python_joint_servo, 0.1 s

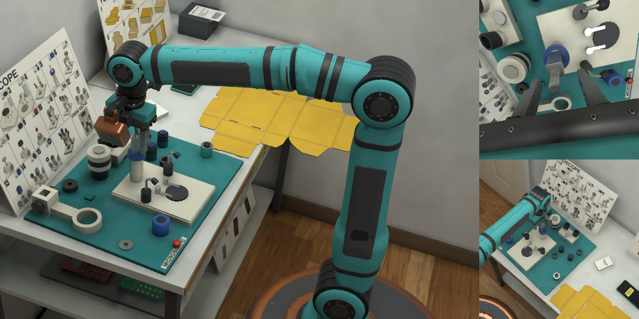R joints 5 -1 104 0 78 -82, 637 -54 157, 0 0 -100, -98 22 0, 56. Camera 249 1182 1158, 8 -78 -62, -98 -18 10
arm.servo_j([0.090, -0.022, 1.807, -0.005, 1.357, -1.440])
arm.gripper.move(0.056)

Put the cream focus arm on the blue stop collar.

arm.servo_j([0.018, 0.021, 1.751, -0.003, 1.371, -1.368])
